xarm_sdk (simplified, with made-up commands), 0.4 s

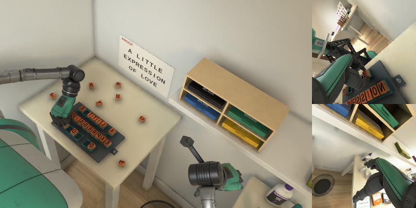R 544 -54 273, 0 0 -100, 100 0 0, 96, tips 15 -12 123, 21 106 124, 4 106 125, -13 107 122, -28 104 102. L 249 482 40, 9 -19 -98, 90 43 0, 10, tips 15 -28 124, 15 -62 126, 7 -45 63, -10 -43 56, -22 -42 51. Base. Camera 132 -235 1060, 39 50 -77, 87 -47 13
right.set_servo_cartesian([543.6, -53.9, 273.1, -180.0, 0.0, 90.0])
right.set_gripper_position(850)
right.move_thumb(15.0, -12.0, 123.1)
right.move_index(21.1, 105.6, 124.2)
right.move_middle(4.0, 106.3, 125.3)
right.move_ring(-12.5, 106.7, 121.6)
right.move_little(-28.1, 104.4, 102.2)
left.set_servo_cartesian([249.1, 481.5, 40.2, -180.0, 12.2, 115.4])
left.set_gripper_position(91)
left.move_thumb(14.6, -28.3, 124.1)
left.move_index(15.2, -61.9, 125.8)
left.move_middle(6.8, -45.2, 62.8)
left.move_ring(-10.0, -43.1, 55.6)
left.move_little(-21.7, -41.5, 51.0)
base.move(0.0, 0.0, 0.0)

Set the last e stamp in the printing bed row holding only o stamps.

right.set_servo_cartesian([543.5, -53.7, 273.1, -180.0, 0.0, 90.0])
left.set_servo_cartesian([249.2, 481.6, 34.8, -180.0, 12.1, 115.4])
left.set_gripper_position(0)
left.move_thumb(16.6, -43.6, 119.9)
left.move_index(18.2, -47.2, 120.9)
left.move_middle(6.7, -45.2, 62.7)
left.move_ring(-10.2, -43.4, 55.3)
left.move_little(-21.1, -41.0, 51.2)
base.move(0.1, -0.2, 0.0)
